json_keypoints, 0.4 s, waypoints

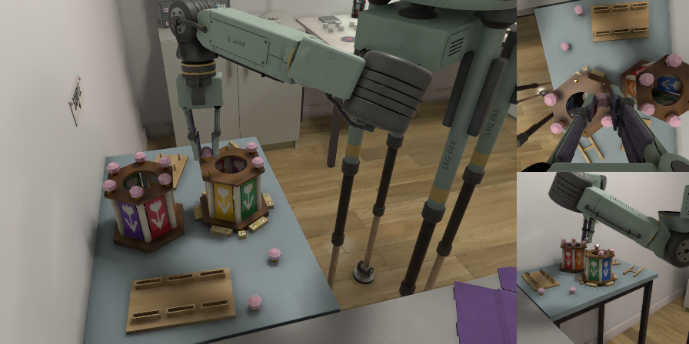R 606 -154 197, 10 14 -99, 81 -59 0, 24. Base. Camera 959 420 617, -53 -61 -59, -76 66 -1
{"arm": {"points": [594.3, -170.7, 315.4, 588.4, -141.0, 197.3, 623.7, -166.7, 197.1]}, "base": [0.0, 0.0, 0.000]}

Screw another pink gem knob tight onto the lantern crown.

{"arm": {"points": [591.7, -174.3, 297.3, 595.0, -151.4, 179.1, 611.8, -162.3, 179.2]}}
